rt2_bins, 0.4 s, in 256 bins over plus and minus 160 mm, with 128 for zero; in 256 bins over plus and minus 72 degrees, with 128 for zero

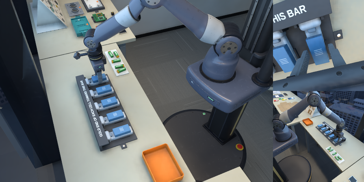R 497 -355 47, -1 0 -100, -20 -98 0, 47. Base. Camera 863 532 933, -38 -57 -73, -83 55 0

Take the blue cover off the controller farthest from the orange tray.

0 128 128 123 128 128 128 147 128 128 128
